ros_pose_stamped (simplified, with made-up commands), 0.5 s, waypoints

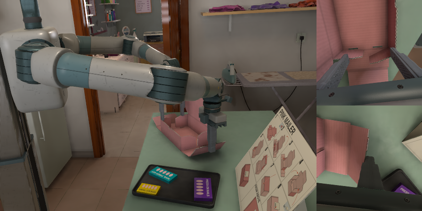R 669 -251 62, 0 -1 -100, 12 -99 1, 0. L 618 109 83, -1 0 -100, -98 -18 1, 105. Base. Camera 228 -1166 610, 23 92 -33, 96 -26 -6
right_pose: {position: {x: 0.6688, y: -0.2515, z: 0.0622}, orientation: {x: 0.998, y: 0.059, z: -0.001, w: 0.003}}
right_gripper: {position: 0.0000}
left_pose: {position: {x: 0.6184, y: 0.1087, z: 0.0834}, orientation: {x: 0.768, y: -0.641, z: -0.004, w: 0.001}}
left_gripper: {position: 0.1046}
base: {forward: 0.0000, left: 0.0000, turn_left: 0.000}

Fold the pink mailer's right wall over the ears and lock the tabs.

right_pose: {position: {x: 0.6623, y: -0.1872, z: 0.1140}, orientation: {x: 0.998, y: 0.059, z: -0.002, w: 0.002}}
right_gripper: {position: 0.0004}
left_pose: {position: {x: 0.6190, y: 0.1091, z: 0.0735}, orientation: {x: 0.767, y: -0.641, z: -0.002, w: 0.003}}
base: {forward: 0.0000, left: 0.0001, turn_left: 0.000}
